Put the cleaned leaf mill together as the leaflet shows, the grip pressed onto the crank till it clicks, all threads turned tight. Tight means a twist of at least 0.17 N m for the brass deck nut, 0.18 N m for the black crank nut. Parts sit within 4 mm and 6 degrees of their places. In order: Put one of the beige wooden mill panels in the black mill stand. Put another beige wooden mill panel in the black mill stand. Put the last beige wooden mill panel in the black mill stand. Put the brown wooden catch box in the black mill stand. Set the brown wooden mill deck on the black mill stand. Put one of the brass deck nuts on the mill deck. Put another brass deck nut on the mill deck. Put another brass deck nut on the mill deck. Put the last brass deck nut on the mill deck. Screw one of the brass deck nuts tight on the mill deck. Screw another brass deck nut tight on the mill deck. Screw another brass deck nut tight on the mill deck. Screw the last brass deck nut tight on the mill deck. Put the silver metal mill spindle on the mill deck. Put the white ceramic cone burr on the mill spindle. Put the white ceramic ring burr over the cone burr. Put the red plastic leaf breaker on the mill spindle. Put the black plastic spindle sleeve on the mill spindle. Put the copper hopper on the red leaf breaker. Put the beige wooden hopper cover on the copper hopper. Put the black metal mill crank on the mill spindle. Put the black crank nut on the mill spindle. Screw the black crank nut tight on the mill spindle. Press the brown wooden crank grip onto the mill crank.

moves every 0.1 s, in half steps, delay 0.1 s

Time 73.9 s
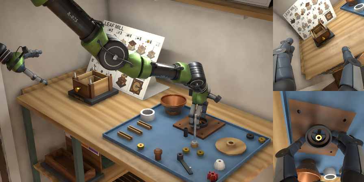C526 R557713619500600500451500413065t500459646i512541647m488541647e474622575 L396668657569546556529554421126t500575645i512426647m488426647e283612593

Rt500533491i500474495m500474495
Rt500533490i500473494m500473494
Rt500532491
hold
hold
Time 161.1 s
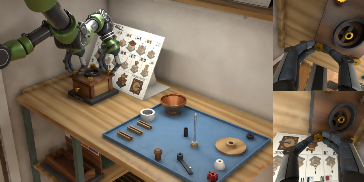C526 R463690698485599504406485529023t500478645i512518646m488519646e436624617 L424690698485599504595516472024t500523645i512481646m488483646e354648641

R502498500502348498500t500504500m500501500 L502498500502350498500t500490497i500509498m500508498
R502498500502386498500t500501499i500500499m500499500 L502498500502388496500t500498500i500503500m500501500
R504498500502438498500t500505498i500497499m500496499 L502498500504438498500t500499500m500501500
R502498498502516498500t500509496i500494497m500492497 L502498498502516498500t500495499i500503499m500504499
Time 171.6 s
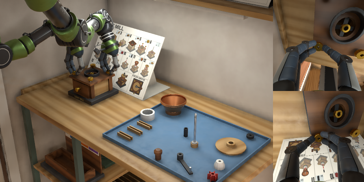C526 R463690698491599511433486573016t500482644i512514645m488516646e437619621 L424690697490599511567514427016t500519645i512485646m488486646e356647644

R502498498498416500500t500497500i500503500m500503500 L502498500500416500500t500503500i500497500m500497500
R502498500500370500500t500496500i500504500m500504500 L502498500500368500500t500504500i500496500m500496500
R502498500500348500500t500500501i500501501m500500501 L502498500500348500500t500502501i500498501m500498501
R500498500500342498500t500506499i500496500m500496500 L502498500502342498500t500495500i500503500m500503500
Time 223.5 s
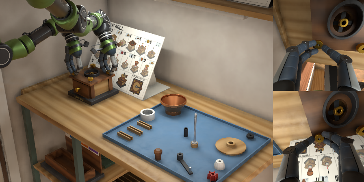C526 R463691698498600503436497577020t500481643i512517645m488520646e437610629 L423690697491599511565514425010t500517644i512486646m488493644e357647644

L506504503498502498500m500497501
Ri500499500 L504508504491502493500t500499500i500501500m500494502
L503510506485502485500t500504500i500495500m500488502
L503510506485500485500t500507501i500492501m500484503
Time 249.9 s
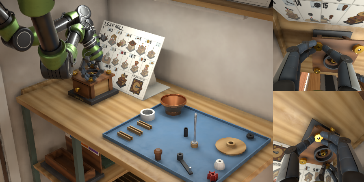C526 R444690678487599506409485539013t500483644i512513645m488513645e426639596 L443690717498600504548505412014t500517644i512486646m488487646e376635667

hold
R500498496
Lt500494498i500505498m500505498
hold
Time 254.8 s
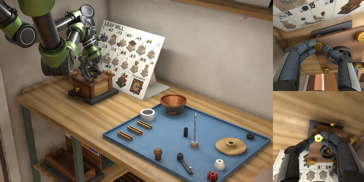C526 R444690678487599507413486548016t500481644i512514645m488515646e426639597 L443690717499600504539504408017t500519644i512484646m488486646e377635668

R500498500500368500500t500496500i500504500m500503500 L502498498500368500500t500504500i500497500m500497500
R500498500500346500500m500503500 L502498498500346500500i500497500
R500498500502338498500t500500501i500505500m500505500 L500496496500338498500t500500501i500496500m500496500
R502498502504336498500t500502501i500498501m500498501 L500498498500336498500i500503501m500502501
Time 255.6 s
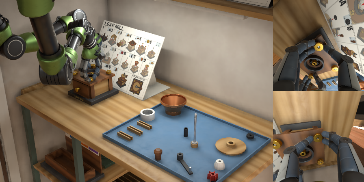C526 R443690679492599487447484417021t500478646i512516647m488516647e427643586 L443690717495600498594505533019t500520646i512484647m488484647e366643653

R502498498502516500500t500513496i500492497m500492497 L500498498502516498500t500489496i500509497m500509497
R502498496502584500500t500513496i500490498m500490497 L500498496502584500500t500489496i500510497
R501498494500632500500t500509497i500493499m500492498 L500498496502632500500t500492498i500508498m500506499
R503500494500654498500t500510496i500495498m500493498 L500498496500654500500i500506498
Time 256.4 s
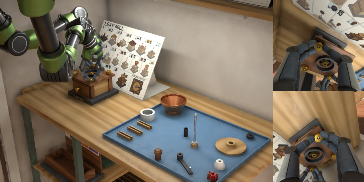C526 R444690679485599499402485492014t500482645i512513645m488513646e426640593 L443690717496600503582505444014t500518644i512486646m488487646e373638663

R501498494498614496500 L499496494496612498500i500509497
L500496496496566498500
hold
R500498496
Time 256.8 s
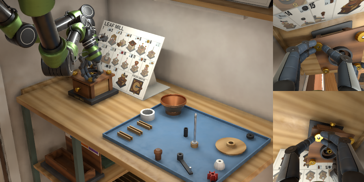C526 R444690678488599507413486548013t500483644i512513645m488513646e426638597 L443690717499600503538504408014t500517644i512486646m488487646e377634668

R500498496500504500500 Lt500493498i500506498m500505498
hold
Lm500506498
hold
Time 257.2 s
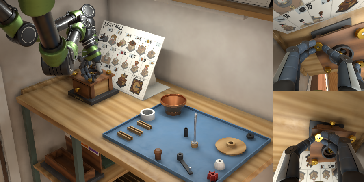C526 R444690678488599507415486551013t500483644i512513645m488513646e426638597 L443690717499600503536503407014t500517644i512486646m488486646e378634668

Rt500508497i500495498m500495498 Lt500495498i500505498m500505498
R500500496500502500500t500503499i500498499m500498499 L500498496500502500500t500498500i500502500m500502500
R500500496500496500500t500499500i500501500m500501500 L500498496500498500500t500501500i500499500m500499500
R500500498500456500500t500498500i500502500m500502500 L502498496502456500500t500502500i500498500m500498500
R500500500500406500500t500497500i500503500m500503500 L502498498502406500500t500503500i500497500m500497500
R500500500500366500500t500496500i500504500m500504500 L502498498500366500500t500504500i500496500m500496500
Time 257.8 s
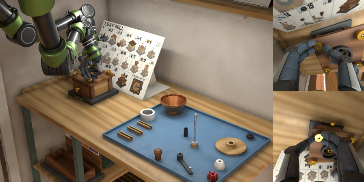C526 R444690679486599505407486535019t500480645i512516646m488516646e426639596 L443690717498600504552504414019t500520645i512483647m488483646e376635667

R500498500500346500500t500494500i500506500m500507500 L500498498500346500500t500505500i500493500m500493500
R500496500502338500500t500494501i500506501 L500498498500338498500i500495500m500495500
R500496502504336498500t500503501i500497501m500497501 L500498498502336498500t500497501i500504500m500504500
R500498502504338498500t500504501i500497501m500496501 L502498498502338496500t500496501i500505500m500504500
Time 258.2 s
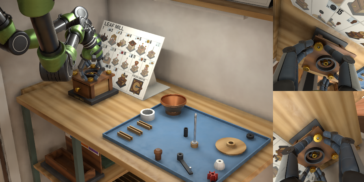C526 R443690678486599492413484454029t500475645i512521646m488521646e426642589 L442691717495600500598505481027t500523645i512479647m488479646e369641658

R500498502504348498500t500505500i500496500 L504496500504348496500i500505500m500504500
R500498502504386500500t500501500i500499500 L504496500504386496500t500499499i500501499m500500499
R502498502504438500500t500504498i500498499m500497498 L504496500504438496500t500495498i500503499m500502499
R502498498502516500500t500510497i500493498m500493498 L502498498502516498500t500489496i500508497m500508498
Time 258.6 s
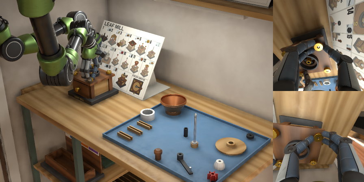C526 R444690679494599487460485409021t500480645i512517646m488517647e427643586 L443690718497600498588504547020t500520645i512483646m488483646e366644652

R502500496500584500500t500514495i500490497m500490496 L500498496502584500500t500489496i500509497m500509498
R501500494500632500500t500508497i500494498m500494498 L500498496500632500500t500495499i500506499m500504500
R501500494500654500500i500496499m500495499 L500498496500654500500t500494498m500503499
R501498492500664498500t500509497i500495499m500495499 L500498496500664498500t500492498i500506499m500504499
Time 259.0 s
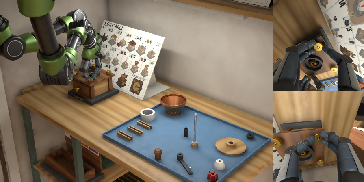C526 R444690679487599491420484442014t500482644i512513645m488513645e426643588 L443690717495600500600505496015t500518645i512485646m488486646e368642656

R501498494500666496500t500511496i500495498m500494498 L500498496500666498500t500491497i500507498
R501500492500666496500i500494498 L500496496498664498500t500490496i500507497m500506498
R501500494498656496500t500509497i500496498m500495498 L498496496496654498500t500492497i500506497m500505498
R501498494498618496500t500503499i500499500m500499500 L498496496496616498500t500498499i500502499m500502499
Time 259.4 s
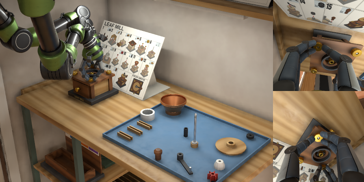C526 R444690679485599504404484523013t500482644i512513645m488513645e426640594 L443690717497600505561505421014t500517644i512486646m488486646e375637665

R501498494498564498500t500499500i500501500m500501500 L500496496496564498500t500501500i500499500m500499500
R500500496498486498500t500497500i500502500m500502500 L500496498498486500500t500503500i500498500m500498500
R500500500500416500500t500496500i500503500m500503500 L500498498498418500500t500503500i500497500m500497500
R500500500500370500500t500496500i500504500m500504500 L500498498500368500500t500504500i500496500m500496500
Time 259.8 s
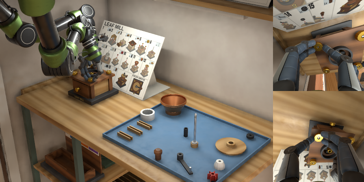C526 R444690679486599505407485534019t500480644i512515645m488515646e426639596 L443690717498600504552504415019t500520644i512483646m488484646e376635667

R500498500500346498500t500497500m500504500 L500498496500346500500t500504500i500496500
R500498500502338498500m500502500 L502496496500338498500
R502496502502336498500t500502501i500498501m500497501 L502496498500336498500t500498501i500504500m500503501
R502498502504338498500t500503501m500497501 L502498500502338496500i500504501
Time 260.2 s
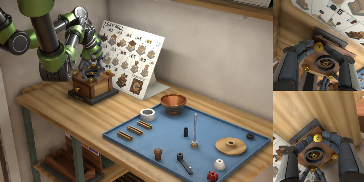C526 R443690678486599492413484454024t500477645i512518646m488518646e426642589 L443690717495600500598505482025t500523645i512481646m488481646e369641658

R500498504504348500500t500503501 L504498500504348496500
R500498502504386500500t500501500i500501500m500500499 L504498500504386496500t500499500i500500499m500501500
R500498502504438500500t500504498i500498499m500497499 L504496498504438498500t500495499i500504499m500504499
R502498498502516500500t500511496i500491497m500491497 L500498498502516498500t500490497i500507498m500508498
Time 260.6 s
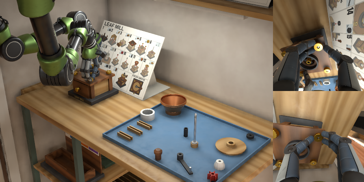C526 R444690679494599486460485410019t500480645i512516646m488516646e427643586 L443690718497600498588504547019t500520645i512484646m488484647e366644652

R502500496502584500500t500513496i500489497m500489497 L500498496502584500500t500487495i500511497m500511496
R501498494500632500500t500507498i500494498m500494498 L500498496500632500500t500493498i500507498m500506498
R503500494500654498500i500496499 L500498496500654500500t500492498i500507498m500505498
R503500494500662498500t500508497 L500498496500664498500t500491497m500506498
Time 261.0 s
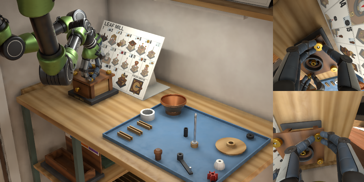C526 R444690679487599491420484442014t500482645i512513646m488513645e426643588 L443690717495600500600505496014t500518645i512486646m488487646e368642656

R501500494500666496500t500510496i500495498m500494498 L500496496500666496500t500489496i500508497m500507497
R501498494500664496500t500511496i500494498m500493498 L500496496498664496500i500508497m500508497
R501498494498654496500t500508497i500495498m500495498 L500496496496654498500t500492497i500506498m500506498
R501498494498614498500t500502499i500498499m500498499 L500496496496616500500t500497499i500502499m500502499
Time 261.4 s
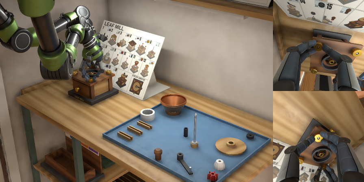C526 R444690679486599504404485524013t500482644i512513646m488513646e426640595 L443691717498600504561505421014t500518645i512486646m488487646e374637665

R501500494498562498500t500499500i500501500m500501500 L500496496496564500500t500501500i500499500m500499500
R502500498500484498500t500497500i500502500m500502500 L500496496498486500500t500503500i500498500m500498500
R500500500500416500500t500496500i500503500m500503500 L502498498500418500500t500504500i500497500m500497500
R500498500500368500500t500496500i500504500m500504500 L502498498500368500500t500504500i500496500m500496500
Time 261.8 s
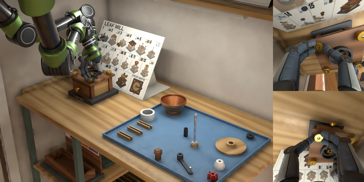C526 R444690679486599505407486535019t500480644i512515646m488515646e426639596 L443690717498600503552504415019t500520645i512484646m488484646e376635667

R500498500500346500500t500498500 L500498496500346500500t500505500i500493500m500493500
R500496500502338498500i500504500m500504500 L500496496500338498500t500503500
R502498502504336498500t500502501i500498501m500498501 L500498498500336498500t500497501i500504500m500503500
R500498502504338498500 L502498498502338496500t500497501i500505500m500504500
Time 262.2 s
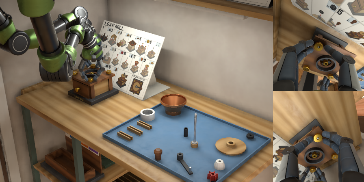C526 R443690678486599492413484454024t500478645i512519646m488519646e426642589 L442690717495600500598505481028t500524645i512479647m488479646e369641658

R500498504504348500500t500503501 L504498500504348496500t500496500
R500498504504386500500t500501500i500500499m500500499 L504496500504386496500t500499500i500501500m500500499
R500498502504438500500t500505498i500498498m500498498 L504496500504438498500t500495498i500503499m500503499
R502498498502516500500t500511496i500492497m500492497 L502498498502516498500t500491497i500506498m500506498
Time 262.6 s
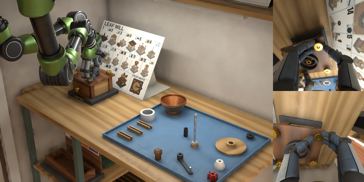C526 R444690679494599486460485409019t500480645i512516646m488516646e427643586 L443690718497600498588504547020t500520645i512483646m488483646e366644652

R502498496502584500500t500513495i500490497m500490497 L500498496502584500500t500487496i500510497m500509498
R501498494500632500500 L500498496500632500500t500492497i500508497m500506498
R501500494500654498500i500494498 L500498496500654500500t500494498i500506498m500504499
R501500494500664498500i500495499m500495499 L500498496500664498500t500493498m500504499
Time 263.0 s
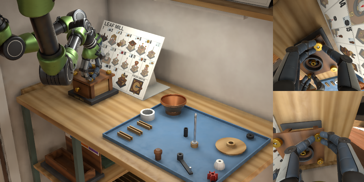C526 R444690679487599491420484442013t500482644i512512645m488512645e426643588 L443690717495600500600505496014t500517644i512486646m488486645e368642656

R501500494500666496500 L500498496500666496500t500491497i500506498m500505499
R501498492500664496500 L500496496498664496500t500490496i500507497m500506498
R499500494498654496500 L500496496496654498500
R501500494498612496500 L500496496496614498500t500490497i500508498m500507498
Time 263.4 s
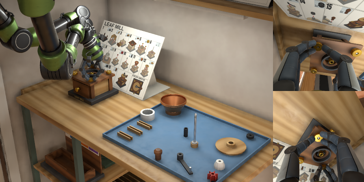C526 R444690678485599504404485524013t500483644i512512645m488512645e426640594 L443690717497600504561505421014t500517644i512486646m488486645e375637665

R502500496498566498500
hold
R500500496
Rt500507498i500496498m500496498 Lt500494498i500506498m500505498
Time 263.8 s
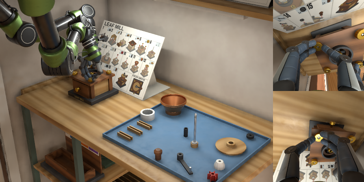C526 R444690678488599508415486550012t500484644i512512645m488513645e426638597 L443690717499600503537503407014t500516644i512485646m488486646e378634668

Rt500502500i500499499m500499499
Rt500501500i500499500m500499500 L500498498500502500500t500496498i500504498m500504498
R500500498500502500500t500501500i500499500m500499500 L500498498500504500500t500498500i500502500m500502500
R500500498500496500500t500500499i500500501m500500501 L500498498500498500500t500501500i500499500m500499500
R500502498500456500500t500498499i500502500m500502500 L500500498500456500500t500502500i500498500m500498500
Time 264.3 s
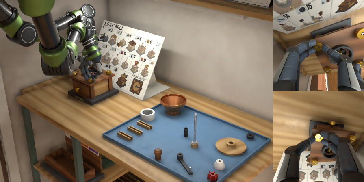C526 R444690678488599507415486551013t500483644i512513646m488514646e426638597 L443690717499600503535503407015t500517645i512485647m488485646e378634668

R500502500500406500500t500497500i500503500m500503500 L500500498500406502500t500503500i500497500m500497500
R500502500500364500500t500496500i500504500m500504500 L500500498500366500500t500504500i500496500m500496500
R498500502500344500500i500504500m500504500 L500498498500346500500t500505500i500494500m500494500
R498498500500336498500t500498500 L500496498502338498500t500506500
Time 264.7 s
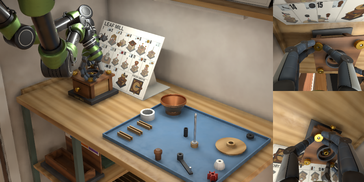C526 R444690679485599501401485507021t500479644i512517646m488517646e426641592 L443691718496600503574505433023t500521645i512481647m488481646e372639663

R500496502502334498500t500500502i500498501m500498501 L502496498502336498500t500497501i500504500m500504501
R500498502504338498500t500501502 L502496498502338498500t500497501i500505500m500504501
R500498504504348500500t500498501i500501500m500501500 L504496498502348496500i500505500m500504500
R500498502504386500500t500502499i500500499m500500499 L504498500504386496500i500501500
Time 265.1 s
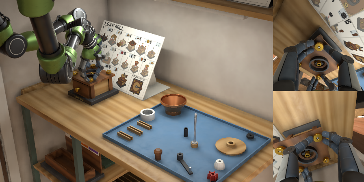C526 R443690679491599487439484422022t500478646i512516647m488517647e426643587 L443690717495600498597506524022t500522646i512483647m488482647e367643654

R502496502504438500500t500509497i500494498m500494498 L504498500504438496500t500496499i500502499m500503499
R502498498502516500500t500514495i500489497m500489497 L502498498504516498500t500490497i500507498m500507498
R502500496502584500500t500500501i500499501m500499501 L500498496502584500500t500487495i500510497m500510497
R501500494500632500500t500499501i500502501m500502501 L500498496500632500500t500491496i500508497m500507497
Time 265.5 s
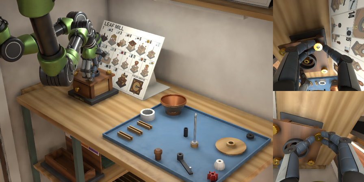C526 R444690679493599487454485412013t500483644i512512645m488513645e426643586 L443690718497600498591504541015t500518645i512485646m488485646e366643653

R501500494500654498500t500501500i500502500m500501500 L500498496500654500500t500493497i500506498m500505498
R503500494500664498500t500506498i500498499m500498499 L500498496500664498500t500491497i500507498m500505498
R501498494500666496500t500507498m500496499 L500496496498666496500t500490497m500506499
R501498494500664496500t500507498i500496499 L500496496498664498500t500488496i500508497m500507498
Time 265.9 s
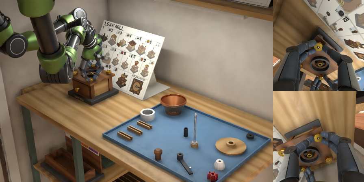C526 R444690678485599496405484472016t500481645i512514646m488514646e426641591 L443691717495600502593505464014t500518644i512486646m488487645e371640661

R499498494500654496500t500505498i500497499 L500496496496654498500t500492497i500506498m500506498
R501498494498614496500t500502500i500499500m500499500 L500496496496616498500t500497499i500502499m500502499
R502498496498562498500t500499500i500502500m500501500 L500496496496564498500t500501500i500499500m500499500
R502498498498484498500t500497500i500503500m500502500 L500496496498486500500t500503500i500498500m500498500
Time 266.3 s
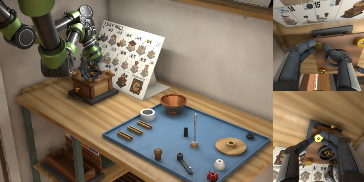C526 R444690678487599507412486544016t500481645i512513646m488515646e426639597 L443691717498600504543504410015t500518644i512485646m488486646e377634668

R502498500500416500500t500496500i500504500m500503500 L500496498500418500500t500504500i500497500m500497500
R500498502500368500500t500496500i500504500m500503500 L500498498500370500500t500504500i500496500m500497500
R500498502502346500500t500499500i500505500m500505500 L500498496500346500500m500497499
R500498502502338500500i500505501m500505500 L502498496500338498500
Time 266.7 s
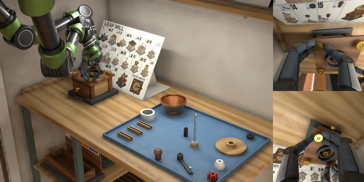C526 R444690679485599500401485507024t500477645i512518645m488518646e426641593 L443691718496600503574505433023t500522645i512482646m488483646e372639663

R500498502502336498500t500503500i500498501m500497500 L502498498500336498500t500498501i500503501m500503501
R500498502504338498500t500503501i500497501m500496501 L502498500502338496500t500497501i500504500m500502501
R500498502504348498500t500503501 L502496500504348496500t500497501m500503501
R500498502504386500500t500501500i500500499m500501500 L504496500504386496500t500499500i500501500m500500499
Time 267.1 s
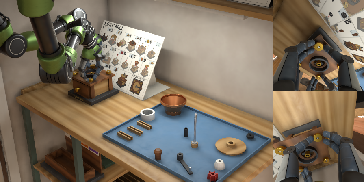C526 R443690679490599488432484429022t500478646i512518647m488517647e426643587 L443691718495600498599505514021t500521646i512483647m488483646e367643654

R500498500504438500500t500504498i500498499m500498499 L504496498504438496500t500496498i500503499m500503499
R502498498502516500500t500511496i500491498m500492497 L502498498502516498500t500490496i500508497m500508497
R502498496502584500500t500513495i500489497m500489496 L500498496502584500500t500487495i500511496m500510497
R501498494500632500500 L500498496500632500500t500493498i500508498m500506499
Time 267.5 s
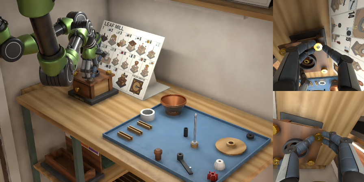C526 R444690679493599487454485412015t500482644i512514645m488514646e426643586 L443690718497600498591504541015t500517644i512485646m488486645e366643653

R501500494500654500500i500494498m500494498 L500498496500654500500i500506498m500504499
R501500494500664498500t500512496i500496499m500496499 L500498496500664498500t500492498i500506498m500505499
R501500492500666496500 L500498496500666498500t500491497i500508497m500506498
R501500492500666496500 L500498496498664498500t500489496m500507497
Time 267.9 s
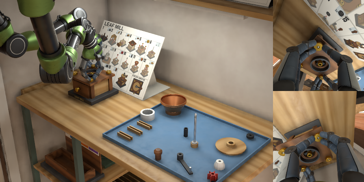C526 R444690679485599497403484481012t500483644i512512645m488512645e426641591 L443690717495600503588505453014t500517644i512486646m488487646e371640661

R499500492500656496500 L500498496496654498500t500490496
R499500494498614496500 L500496496496612498500
L500496496496566498500
R500500496498530498500
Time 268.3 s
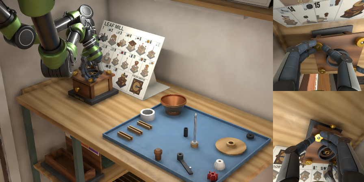C526 R444690678487599507411485543012t500483644i512512645m488513645e426639596 L443690717499600504543504410013t500517644i512486646m488486646e377635668

L500498496
hold
Lt500495499
Rt500508497m500495498 Lt500500501i500504499m500504499
